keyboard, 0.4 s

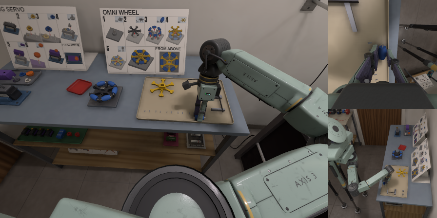R 146 460 332, -3 96 -28, -13 -28 -95, 21. Base. Camera 489, 0 79 62, 100 0 0

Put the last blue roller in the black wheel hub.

> a15 r30 w4 q3 j1 x8
